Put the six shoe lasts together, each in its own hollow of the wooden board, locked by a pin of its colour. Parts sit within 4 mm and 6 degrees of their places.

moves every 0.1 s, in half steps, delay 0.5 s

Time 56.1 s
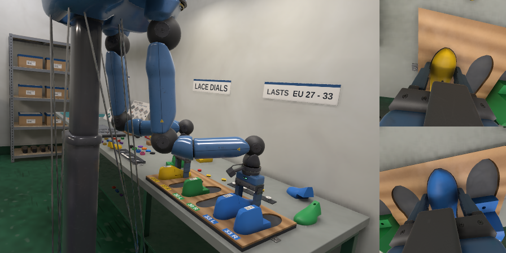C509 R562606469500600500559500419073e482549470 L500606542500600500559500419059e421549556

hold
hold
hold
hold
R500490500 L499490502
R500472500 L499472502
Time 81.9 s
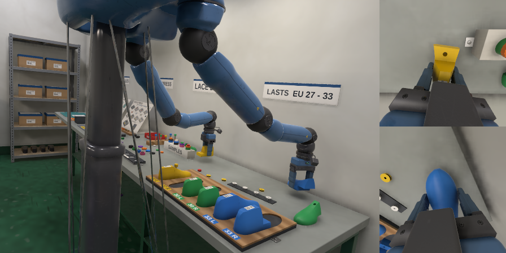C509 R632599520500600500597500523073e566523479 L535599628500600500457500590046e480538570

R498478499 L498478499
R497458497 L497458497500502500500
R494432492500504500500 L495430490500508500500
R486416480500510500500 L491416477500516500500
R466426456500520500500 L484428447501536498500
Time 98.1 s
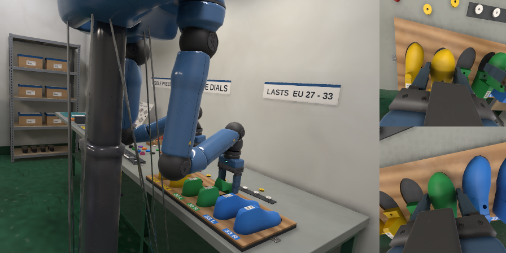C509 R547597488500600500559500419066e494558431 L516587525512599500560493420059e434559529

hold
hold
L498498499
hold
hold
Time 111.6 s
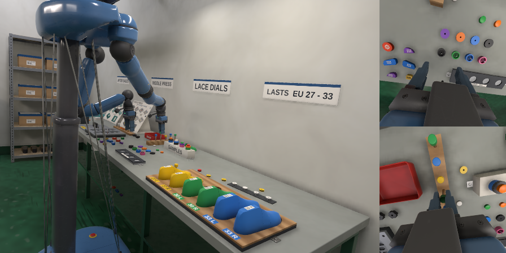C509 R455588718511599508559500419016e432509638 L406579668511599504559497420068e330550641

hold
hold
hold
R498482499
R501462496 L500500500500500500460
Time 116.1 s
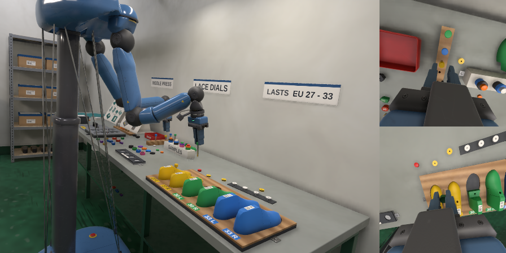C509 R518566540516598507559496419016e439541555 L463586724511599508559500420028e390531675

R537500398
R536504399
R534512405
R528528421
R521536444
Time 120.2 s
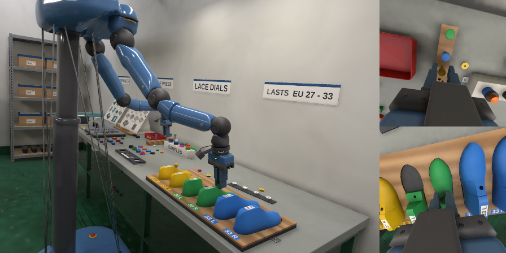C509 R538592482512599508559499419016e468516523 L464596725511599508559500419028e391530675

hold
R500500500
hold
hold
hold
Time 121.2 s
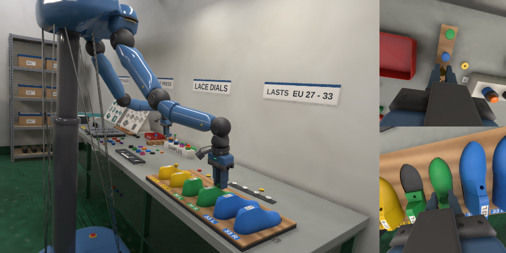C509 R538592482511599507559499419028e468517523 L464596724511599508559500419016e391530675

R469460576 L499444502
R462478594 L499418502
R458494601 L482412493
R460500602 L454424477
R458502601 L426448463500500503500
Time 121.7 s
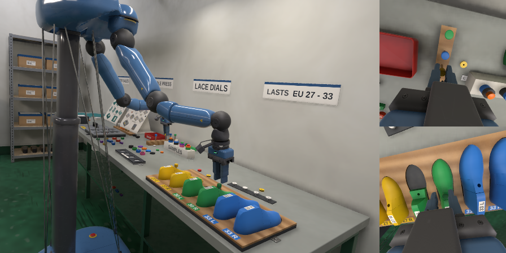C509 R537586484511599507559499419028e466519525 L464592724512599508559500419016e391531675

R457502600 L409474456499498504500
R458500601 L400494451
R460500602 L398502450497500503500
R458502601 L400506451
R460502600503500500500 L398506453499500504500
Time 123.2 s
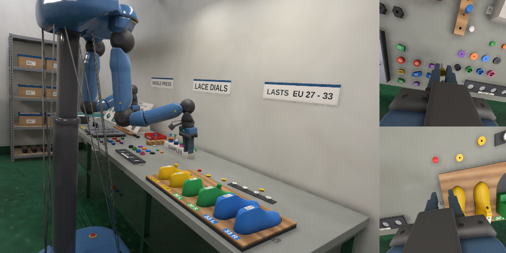C509 R505582566511599507559499419028e422544562 L404572695508599507560501420016e345544643

R463502602
R463502602
R463502602
R461502601
R460502602
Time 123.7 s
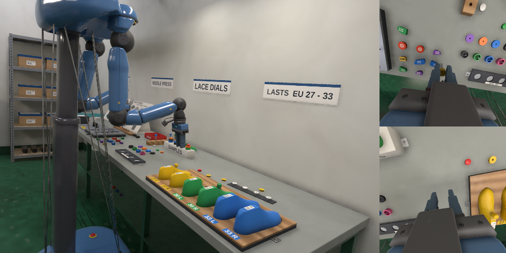C509 R494582593511599507559499419028e415544562 L391572688507600506560501420016e334541631

R461502604
R463500602
R463500602
R461502604
R461502604
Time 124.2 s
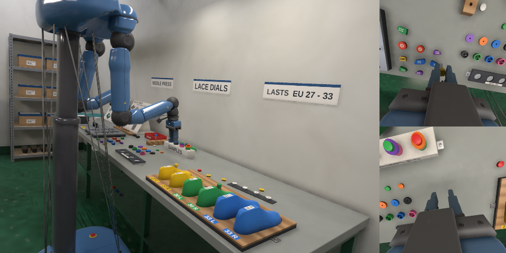C509 R483583621512599507559499419028e418544564 L391572689506600506560501420016e334541631

R461500604502500501500
R463500602
R461500601
R461500601
R461498601
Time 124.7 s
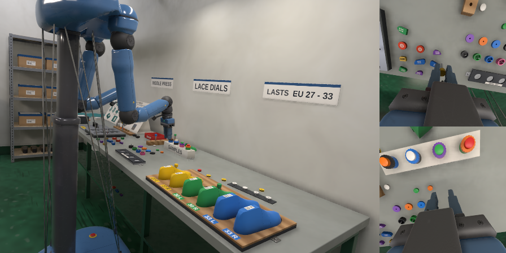C509 R472584648512599507559499419028e424543576 L391572689506600506560501420016e334541631

R460498602
R460500602
R461500601
R463498595
R468498586
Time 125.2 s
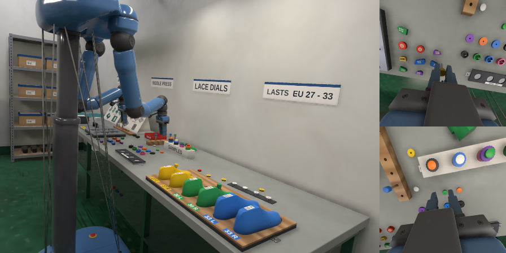C509 R461584676511599507559499419028e428537595 L391572689506600506560501420016e334541631

R475498566
R485498542
R492498522
R499498507502500501500
hold
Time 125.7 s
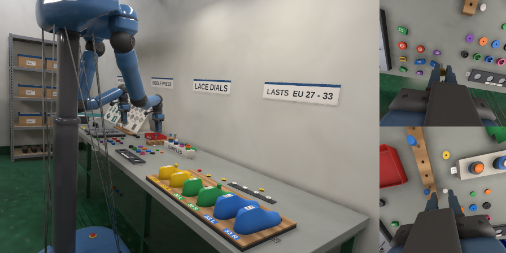C509 R450584703511599507559499419028e428524618 L391572689506600506560501420016e334541631

hold
R500500500
hold
hold
hold
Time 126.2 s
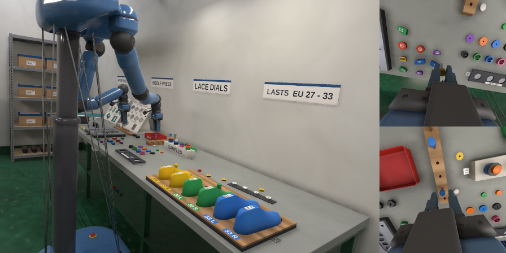C509 R447584711511599507559500419028e427513629 L391572689506600506560501420016e334541631

hold
R499524502501500498500
R496546505
R496542505
R500524503
R500514500
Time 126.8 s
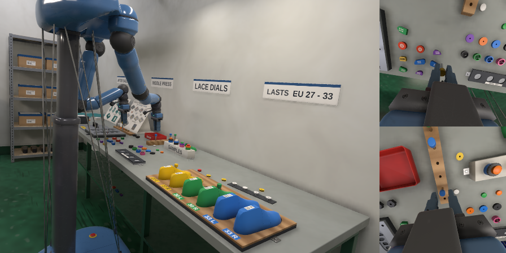C509 R447584711511599508559500419028e427514629 L391572689506600506560501420016e334541631

R500508500
hold
hold
hold
R500500500500500500472
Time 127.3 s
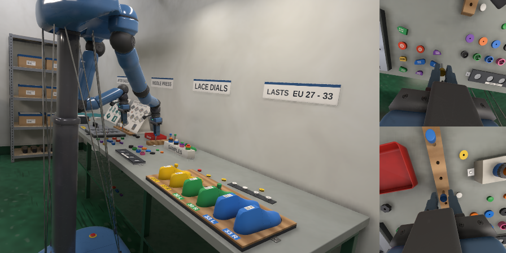C509 R446593712511599508559500419028e427510632 L391572689506600506560501420016e334541631

hold
hold
hold
hold
hold
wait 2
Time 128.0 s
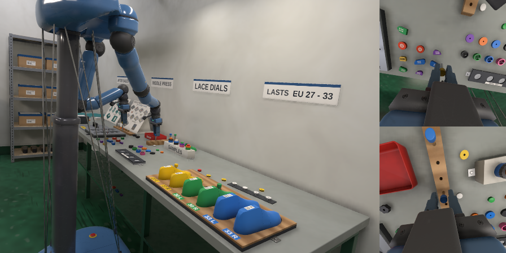C509 R446593712511599508559500419028e427509633 L391572689506600506560501420016e334541631

R498496499
R500488497
R500476500
R500464500
R498444499
R500416500
R506404484
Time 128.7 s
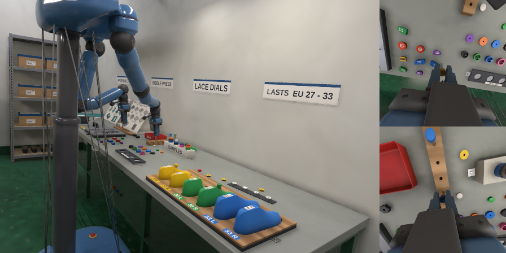C509 R446593712511599508559500419016e427509633 L391572689506600506560501420016e334541631

R514412456
R523436427
R530464407
R533486394498500499500 L508500491
R533498391 L518500479
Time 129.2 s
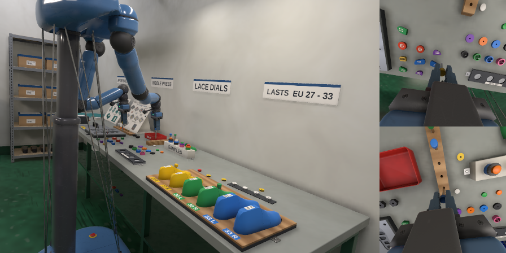C509 R446580712511599509559500419016e427514629 L391572689506600506560501420016e334541631

R534504392 L535500459
R534506392 L556500437501500498500
R534506392498500499500 L569500422
R534506392501498498500 L574498416500500497500
R534506392501500498500 L574498416
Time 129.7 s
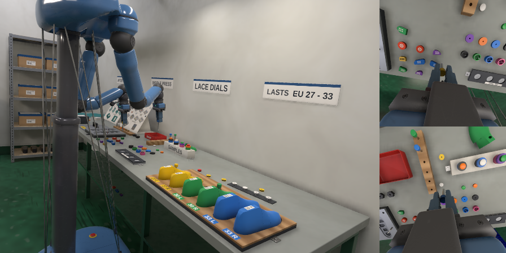C509 R452565695511599509559501419016e428528612 L391572689507600506560501420016e334541632

R536506394503500497500 L574500416498500496500
R536506394 L574500416498500496500
R533506394500500497500 L574500416500500494500
R533506394 L576498417
R533506394 L576498417498500496500
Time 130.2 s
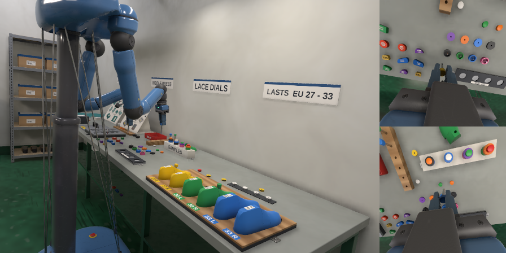C509 R462565663512599510559501420016e427539589 L406572671507599508560502420016e332542642

R534506392496500499500 L570500421
R534504392 L563500430
R533504394 L548498447
R533504394497500500500 L530498468500500500500
R533504394 L513498485
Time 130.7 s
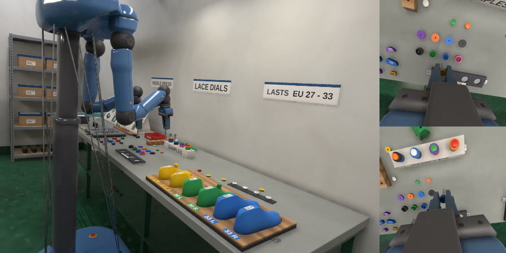C509 R471567634514598512560501420016e421544569 L427573648510599509560501420016e347544649

R534504392 L504498495
R532504398
R529504411
R523506430497500500500
R516506453
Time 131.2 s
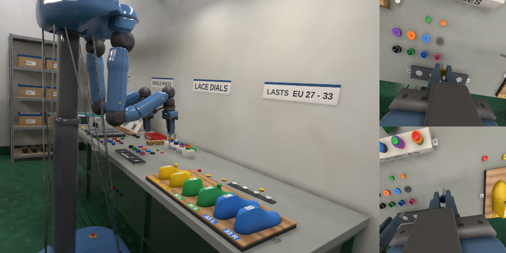C509 R480568605514599510560500420016e411544559 L441573632511599508560500420016e363543645

R509504474
L500500500
hold
hold
hold
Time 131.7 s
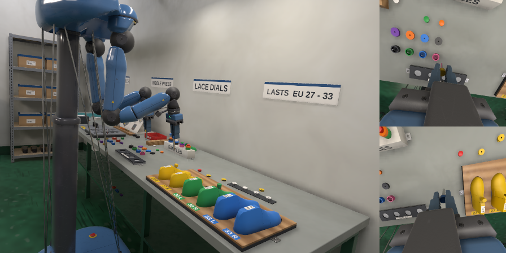C509 R488569580514599510560500420016e408544560 L442572631511599508560500420016e363543645

hold
hold
R503500500
hold
hold
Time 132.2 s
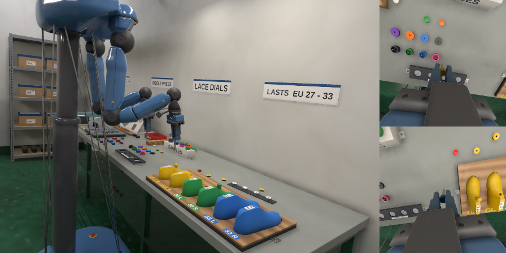C509 R489569576514599509560499420016e408544561 L442573631511599508560500420016e363543645

R500500500
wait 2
B500497500
B499493500
B499488500
B498483500
B498478500
L503500497502500501500 B497474500
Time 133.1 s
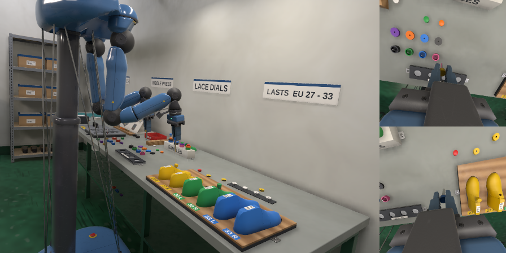C509 R489570576514599509560499420016e409544561 L442573631511599508560500420016e363543645

B497470500
B497466500
B497463500
B496459500
B496456500
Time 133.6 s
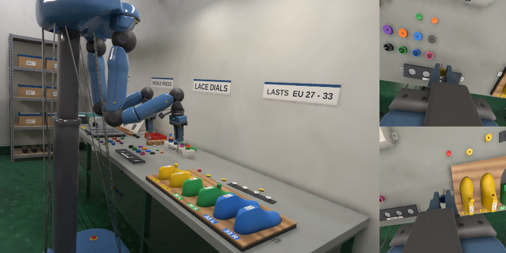C509 R494569569514599509560499420016e413544555 L446573624511599508560500420016e367543639

B496454500
B495452500
B495449500
B495448500
B495447500
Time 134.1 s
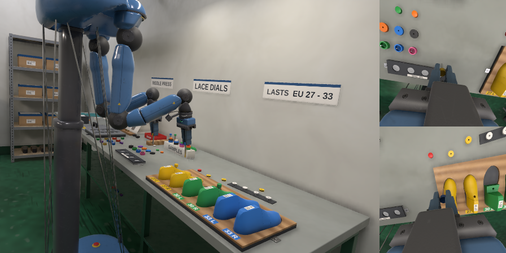C509 R504569551514599509560499420016e423544538 L457573606511599508560500420016e377543622

B494447500
B495446500
L498498499 B495447500
B495448500
B495449500
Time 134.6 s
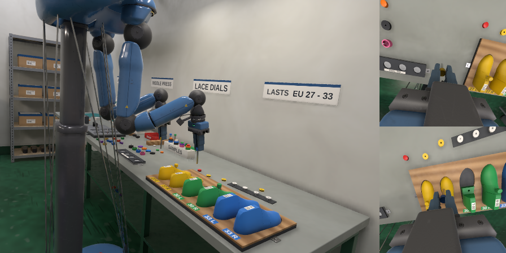C509 R519569527514599509560499420016e437544515 L471573582511599509560501420016e392543599

B495450500
B495453500
B496455500
B496458500
B496461500
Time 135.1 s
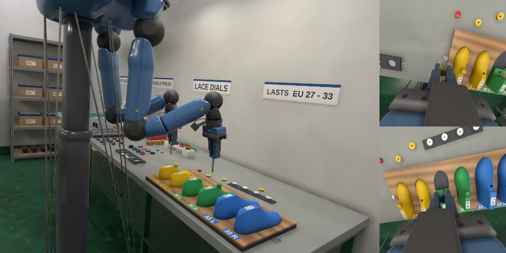C509 R534570502514599509560499420016e452544489 L487572557511599509560501420016e407543573

B497465500
B498469500
B497473500
B497478500
B498482500
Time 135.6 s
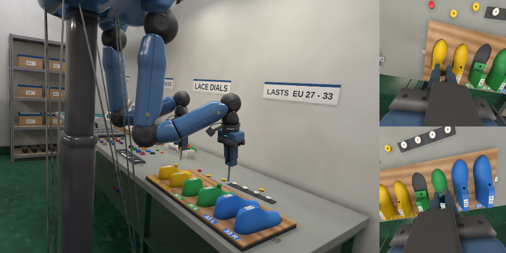C509 R547570480513599509560499420016e465544467 L500572535511599509560501420016e420543551

B499486500
B499491500
hold
hold
hold
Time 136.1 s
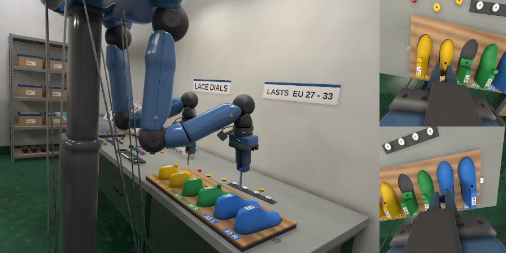C509 R555570467513599509560499420016e474544453 L508572522511599509560501420016e429543537

hold
hold
hold
R495510496500502503500 L500520497
R491518495499502504500 L497538497500502500500
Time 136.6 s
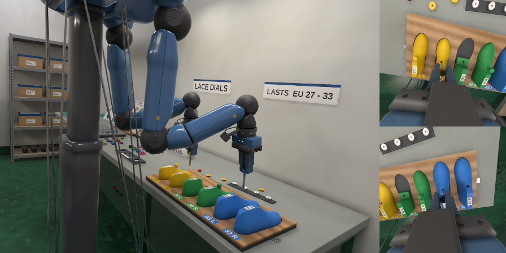C509 R556570465514599509560499420016e476544449 L509572519511599509560501420016e431543534

R491512498499500504500 L496528499
L497508500
hold
L500500500
R501500498
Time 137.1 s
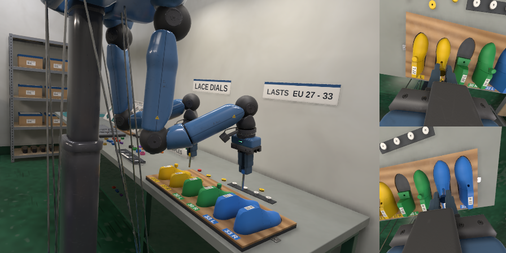C509 R556571464512599509559500419016e475544449 L509575519510599509560501420016e430543534

hold
hold
hold
hold
hold
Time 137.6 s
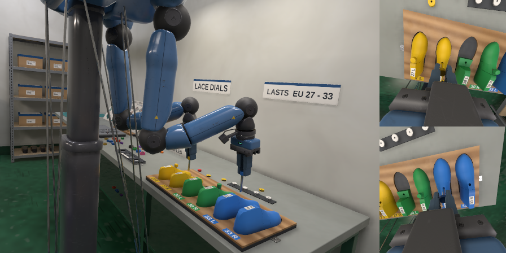C509 R555572464511599508559500420016e475544449 L508578519511599508559500419016e428544534

hold
R499500502
L499498502
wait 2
L500500500
L500502500
